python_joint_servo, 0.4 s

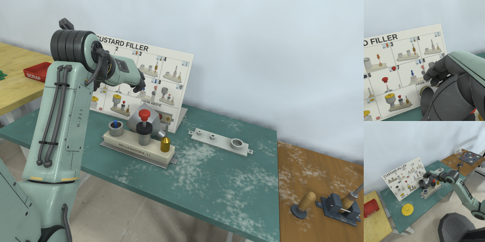R joints -19 -3 138 -8 -84 61, 539 170 241, 33 55 -77, 86 -52 0, 102, tips 19 -4 149, 27 117 150, 5 117 150, -16 118 146. Torso joints 662. Camera 56 -210 545, 78 23 -58, 36 -93 11
arm.servo_j([-0.335, -0.045, 2.410, -0.136, -1.462, 1.067])
arm.gripper.move(0.102)
arm.move_thumb(0.019, -0.004, 0.149)
arm.move_index(0.027, 0.117, 0.150)
arm.move_middle(0.005, 0.117, 0.150)
arm.move_ring(-0.016, 0.118, 0.146)
torso.move(0.662)

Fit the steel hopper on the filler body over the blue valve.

arm.gripper.move(0.115)
arm.move_thumb(0.019, -0.022, 0.142)
arm.move_index(0.027, 0.135, 0.143)
arm.move_middle(0.005, 0.134, 0.145)
arm.move_ring(-0.016, 0.133, 0.142)
